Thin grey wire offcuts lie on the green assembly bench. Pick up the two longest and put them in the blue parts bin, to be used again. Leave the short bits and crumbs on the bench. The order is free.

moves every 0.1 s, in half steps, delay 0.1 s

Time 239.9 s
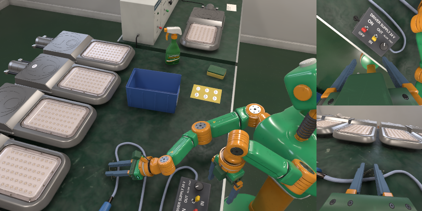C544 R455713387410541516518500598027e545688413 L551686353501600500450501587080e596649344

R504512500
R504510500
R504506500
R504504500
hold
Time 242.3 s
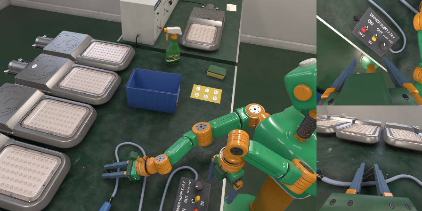C544 R451715385409541508509500600027e545688413 L551686353501600500450501587080e596649344

R494498492500488500500
R494498490500488500500
R496498488502486500500
R498498488502486500500
R498500490500488500500
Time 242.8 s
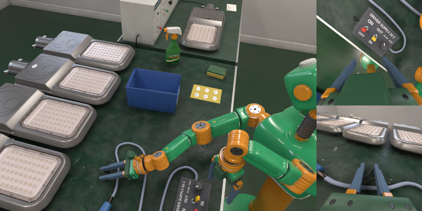C544 R449715383409541498498500600027e545688413 L551686353501600500450501587080e596649344

R500500492500492500500
R508498498500504500500
R514498504500514500500
R520496506500520502500
R520496508500520502500
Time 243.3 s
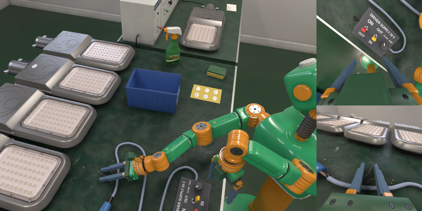C544 R450715382409541503503500600027e546687411 L551686353501600500450501587080e596649344

R514496504500512500500
hold
R506498502500502500500
hold
hold
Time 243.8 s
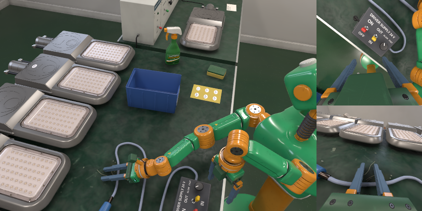C544 R451715383409541509509500600027e547687408 L551686353501600500450501587080e596649344

R502498504500500500483
R500500506
R502504506
R506506502
R506504502
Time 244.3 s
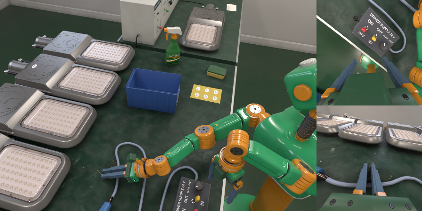C544 R450715383409540508509500600010e547686407 L552686353501600500450501587080e596649344

hold
R506506502500500498490
hold
hold
hold
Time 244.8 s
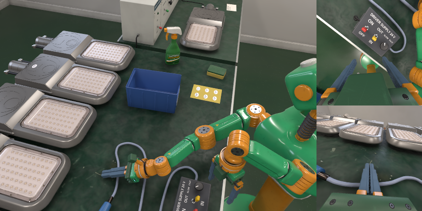C544 R451715383409540508509500600001e547687407 L552686353501600500450501587080e596649344

R506500504
R506490504
R508476504
R514458502
R514460502
